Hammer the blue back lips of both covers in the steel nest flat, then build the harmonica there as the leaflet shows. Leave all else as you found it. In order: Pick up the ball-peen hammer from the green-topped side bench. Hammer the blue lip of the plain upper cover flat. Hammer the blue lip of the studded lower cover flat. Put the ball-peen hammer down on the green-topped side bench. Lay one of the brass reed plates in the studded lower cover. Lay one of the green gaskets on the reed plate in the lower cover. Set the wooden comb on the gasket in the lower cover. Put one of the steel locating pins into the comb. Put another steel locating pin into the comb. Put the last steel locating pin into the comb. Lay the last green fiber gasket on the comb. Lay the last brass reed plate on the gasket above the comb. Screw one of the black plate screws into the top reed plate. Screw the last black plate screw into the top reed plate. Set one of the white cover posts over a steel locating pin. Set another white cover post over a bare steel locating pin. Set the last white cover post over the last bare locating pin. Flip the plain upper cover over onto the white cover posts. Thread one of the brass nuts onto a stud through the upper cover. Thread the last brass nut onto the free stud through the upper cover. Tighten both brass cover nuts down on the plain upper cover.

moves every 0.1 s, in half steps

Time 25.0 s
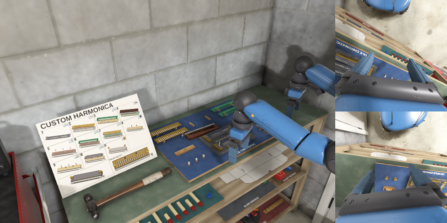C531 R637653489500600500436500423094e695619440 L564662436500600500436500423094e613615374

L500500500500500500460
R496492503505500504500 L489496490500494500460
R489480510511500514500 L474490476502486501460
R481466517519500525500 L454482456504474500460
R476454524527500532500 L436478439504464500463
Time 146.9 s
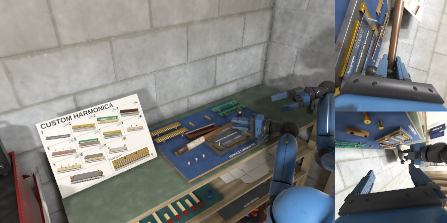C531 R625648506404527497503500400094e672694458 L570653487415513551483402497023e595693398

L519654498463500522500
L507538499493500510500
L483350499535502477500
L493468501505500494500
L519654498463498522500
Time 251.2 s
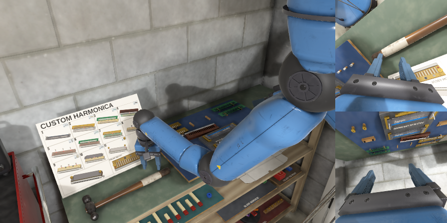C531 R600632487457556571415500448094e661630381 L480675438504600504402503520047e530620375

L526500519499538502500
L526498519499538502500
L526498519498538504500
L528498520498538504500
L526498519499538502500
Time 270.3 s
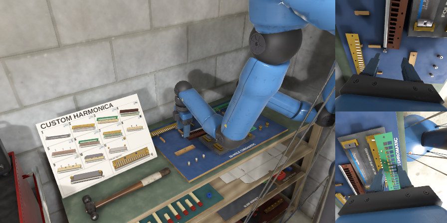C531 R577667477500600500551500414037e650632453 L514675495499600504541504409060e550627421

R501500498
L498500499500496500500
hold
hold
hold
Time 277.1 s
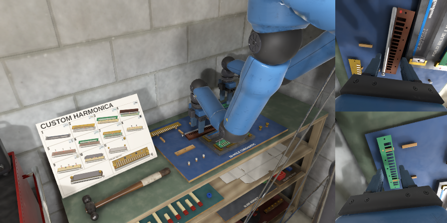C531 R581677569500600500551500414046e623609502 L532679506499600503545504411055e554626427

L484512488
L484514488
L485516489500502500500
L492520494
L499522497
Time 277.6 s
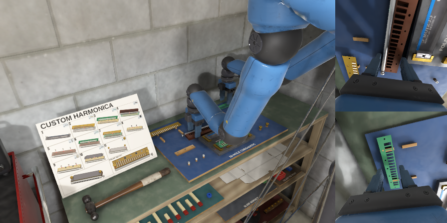C531 R581677569500600500551500414046e623609502 L528684503499600503544504410055e554626425

L500514500
hold
hold
L500498500502500501495
hold
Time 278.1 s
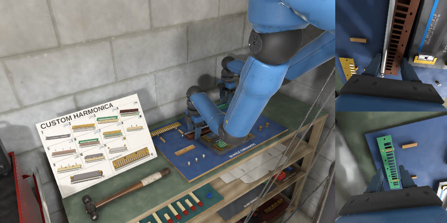C531 R581677569500600500551500414046e623609502 L528686503499600504544504410055e554626425

hold
hold
L500498500500500500495
hold
L500500500500500500495
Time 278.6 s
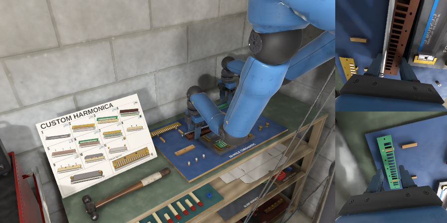C531 R581677569500600500551500414046e623609502 L528686503498600504544504410049e554626425

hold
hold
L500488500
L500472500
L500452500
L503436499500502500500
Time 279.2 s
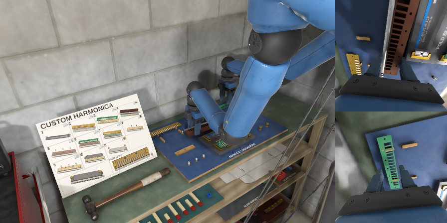C531 R581677569500600500551500414046e623609502 L528678503498600504544504410049e554626425

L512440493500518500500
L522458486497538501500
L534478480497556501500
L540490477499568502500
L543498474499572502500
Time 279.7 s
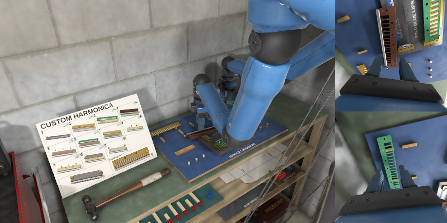C531 R581677569500600500551500414046e623609502 L535670499498600504504504400046e556628421

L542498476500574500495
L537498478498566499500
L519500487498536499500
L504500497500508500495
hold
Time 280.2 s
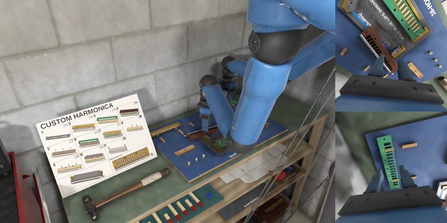C531 R581677569500600500551500414046e623609502 L543670495500600504461503408039e559629417

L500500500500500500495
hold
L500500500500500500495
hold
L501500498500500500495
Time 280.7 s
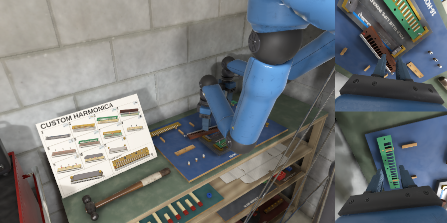C531 R581677569500600500551500414046e623609502 L542670495500600504461503408024e559629417

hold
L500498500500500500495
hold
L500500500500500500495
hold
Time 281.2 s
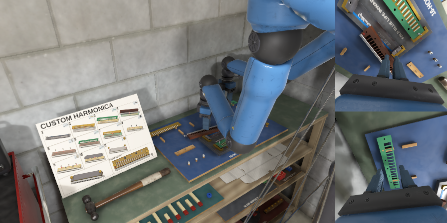C531 R581677569500600500551500414046e623609502 L542670495500600504461503408014e559629417

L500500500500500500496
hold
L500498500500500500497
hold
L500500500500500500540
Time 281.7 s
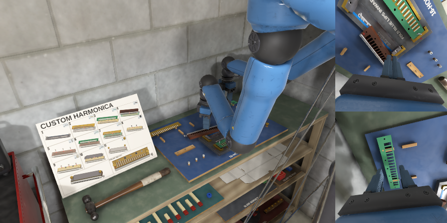C531 R581677569500600500551500414046e623609502 L542670495500600504461503408004e559629417

L501502503498492499540
L502504510494480499540
L502504514490474498540
L504506515488470497540
L503506517488468497534
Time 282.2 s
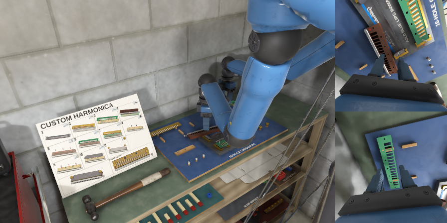C531 R581677569500600500551500414046e623609502 L543671498502600497479497402038e558627422

L503506517487466499500
L503506517487466499500
L504506515488468497500
L502506514488468497500
L503506517488468497500
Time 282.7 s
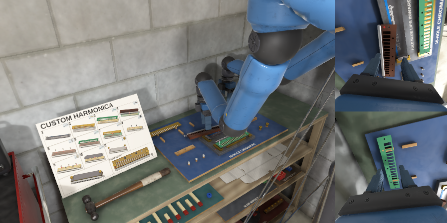C531 R581677569500600500551500414046e623609502 L544673503508599485513484402058e556623433

L504506515490472498500
L501504512494480499500
L501502507496486498500
L503500504498492499500
hold
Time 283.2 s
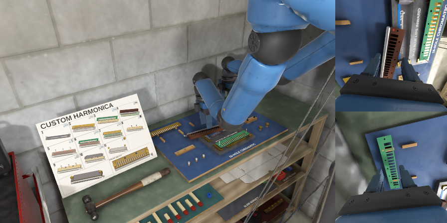C531 R581677569500600500551500414046e623609502 L544674505511598481528479406058e554621438

L500500500500500500500
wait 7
L501498498
hold
hold
L502514496
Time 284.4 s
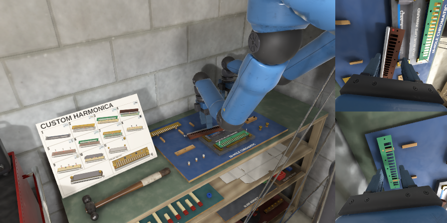C531 R581677569500600500551500414046e623609502 L544674505511598481528479406058e554621438

L503530493
L503530493
L503524495
L503520495
L502518496
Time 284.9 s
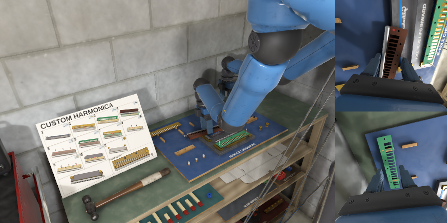C531 R581677569500600500551500414046e623609502 L545681504511598481528479406058e555621436

L501510498
hold
hold
L501500498500500500492
hold
hold
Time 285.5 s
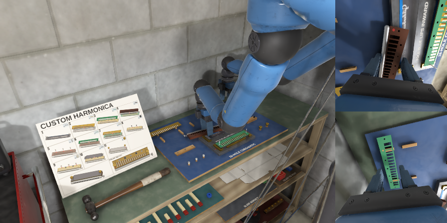C531 R581677569500600500551500414046e623609502 L545683503511598481528479406056e555622436

hold
L500498500500500500492
hold
hold
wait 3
L500486500
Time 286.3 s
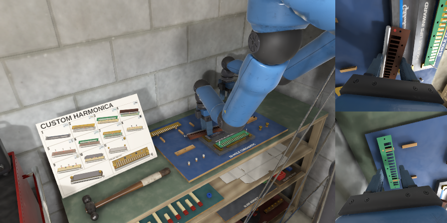C531 R581677569500600500551500414046e623609502 L545683503511598481528479406049e555622436

L500470500
L502450501504500502500
L503436499508504502500
L508444493514522502500
L517462488521542503500
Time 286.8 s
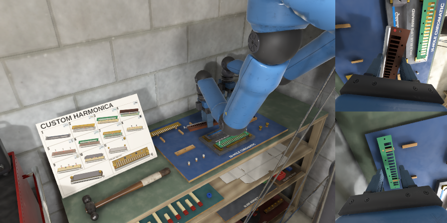C531 R581677569500600500551500414046e623609502 L546671504510599486524484404049e556623433

L524482478517560501500
L528494473510572502500
L531500472507576503500
L531500472505576503500
L529500472504576502500
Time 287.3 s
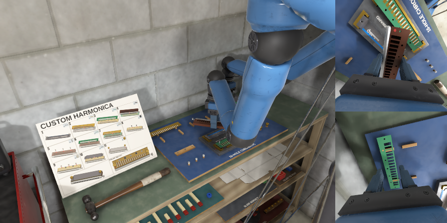C531 R581677569500600500551500414046e623609502 L554668496501600496456497410049e561628421

L530500470503576504500
L530500470503576504500
L532498471501576503500
L532498471499576502500
L531500472500576500500
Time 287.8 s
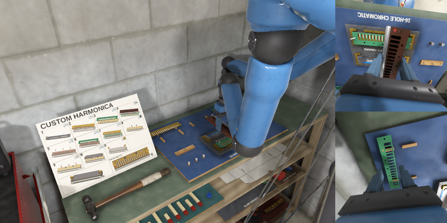C531 R581677569500600500551500414046e623609502 L561668489497600498410496456049e563630412

L531500472500576500500
L531498472500576500500
L532498471498576499500
L532500469498576499500
L532500471498576499500
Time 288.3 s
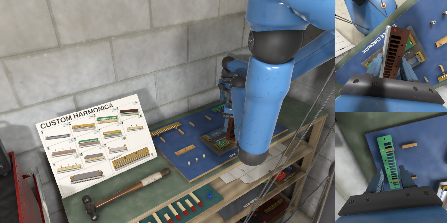C531 R581677569500600500551500414046e623609502 L571668480497600501406497535049e564631404

L532502471497574496500
L530502474497570496500
L526504477499562497500
L519502483499544497500
L512500488499526497500
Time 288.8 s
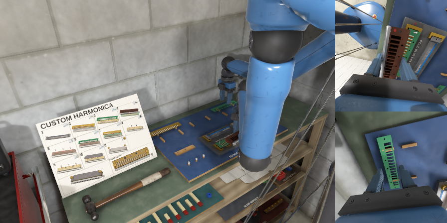C531 R581677569500600500551500414046e623609502 L578669474499600500443499582049e564632398

L505500494499514497500
L504500497500508500500
L503500499500502500500
L500498500
hold
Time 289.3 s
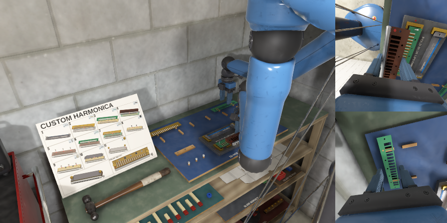C531 R581677569500600500551500414046e623609502 L579669473500600500449500586049e564632397

hold
hold
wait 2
L487504514
L473508529
L465510537
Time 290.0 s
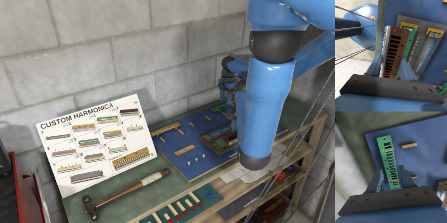C531 R581677569500600500551500414046e623609502 L576670476500600500449500586049e564632400

L468512536
L477514525
L488514512
hold
hold
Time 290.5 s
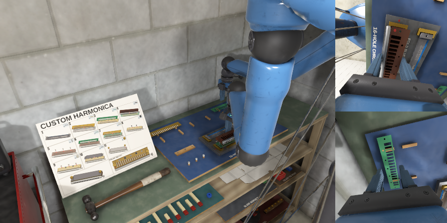C531 R581677569500600500551500414046e623609502 L571673482500600500449500586049e564631404

hold
L500500500
hold
L500504500
L500508500
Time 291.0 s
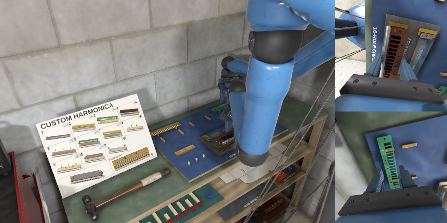C531 R581677569500600500551500414046e623609502 L571674482500600500449500586049e564631404

L501510498
L501508498
L500508500
L500510500
L500510500
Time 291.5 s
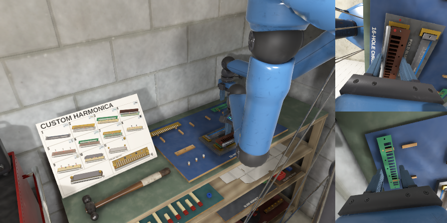C531 R581677569500600500551500414046e623609502 L571677482500600500449500586049e564631403

L500510500
L500510500
L501508498
L501504498
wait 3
L499500497
hold
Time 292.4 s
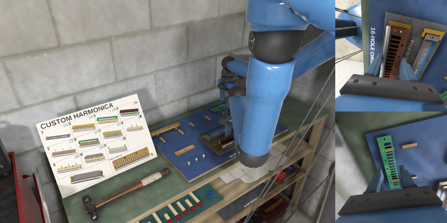C531 R581677569500600500551500414046e623609502 L571679481500600500449500586049e564631403

L499500497
hold
hold
L499500497500500500510
L499500497500500500509
hold
L501500498
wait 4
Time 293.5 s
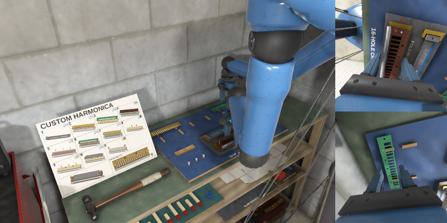C531 R581677569500600500551500414046e623609502 L571680481500600500449500586058e564631402

L500482500
L496464500500500500492
L470464499
L441472499
L419486499
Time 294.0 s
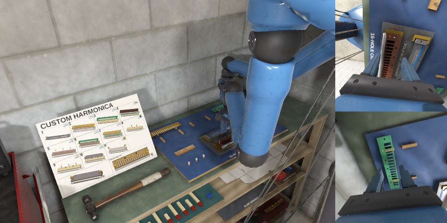C531 R581677569500600500551500414046e623609502 L564673481500600500449500586056e563631403

L408496499
L403502499499500502492
L403504499
L403510499500500500492
L410514498
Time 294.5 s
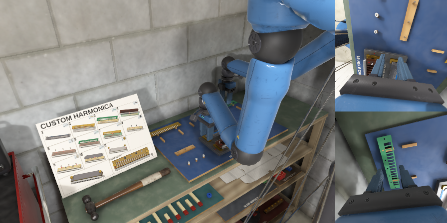C531 R581677569500600500551500414046e623609502 L538673481501600500449501586034e560631406

L430516498501500503492
L454516498
L474510499499500502492
L487504500
L495502502502500501494
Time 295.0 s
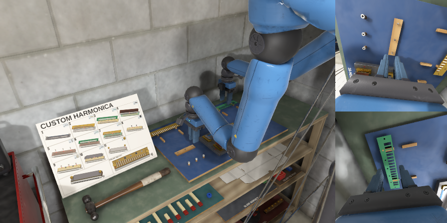C531 R581677569500600500551500414046e623609502 L526677480500600500449500586018e557631408

hold
hold
hold
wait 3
L501516498
L501532498
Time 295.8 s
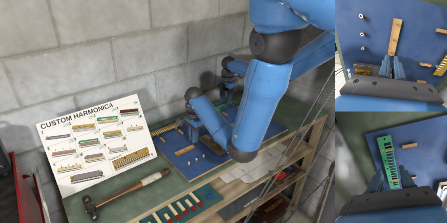C531 R581677569500600500551500414046e623609502 L526677480500600501449499586012e558631408

L501532498
L500524500
L500514500
hold
hold
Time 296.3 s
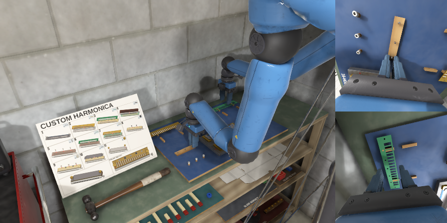C531 R581677569500600500551500414046e623609502 L526684480500600500449500586012e558631407

L501498498500498500497
hold
hold
L500500500
L500500500500502500497
